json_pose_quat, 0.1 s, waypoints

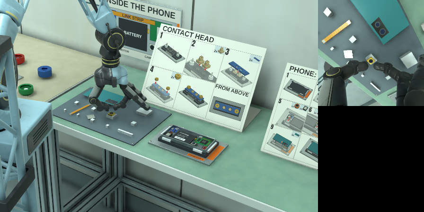R 628 -126 34, 0 0 -100, 49 -87 0, 12, tips 0 -19 158, 30 125 157, 0 16 160, -30 122 159. Camera -920 -647 975, 85 19 -49, 24 -97 3
{"arm": {"position": [0.628, -0.126, 0.034], "rotation": [0.001, -0.967, -0.254, -0.002], "gripper": 0.012, "thumb": [0.000, -0.019, 0.158], "index": [0.030, 0.125, 0.157], "middle": [0.000, 0.016, 0.160], "ring": [-0.030, 0.122, 0.159]}}

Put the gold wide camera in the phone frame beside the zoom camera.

{"arm": {"position": [0.628, -0.126, 0.022], "rotation": [0.000, -0.966, -0.258, -0.003], "thumb": [0.000, -0.018, 0.157], "index": [0.030, 0.125, 0.156], "ring": [-0.030, 0.125, 0.157]}}
